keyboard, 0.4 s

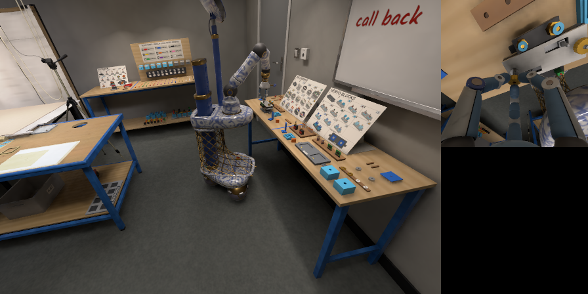R 352 568 1719, -4 100 1, -72 -3 -70, 16, tips 0 -17 146, 15 8 146, -12 7 145. Base. Camera 1392, -5 53 85, 100 9 0

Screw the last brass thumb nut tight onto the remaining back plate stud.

> r6 s1 x14 index 0 0 1
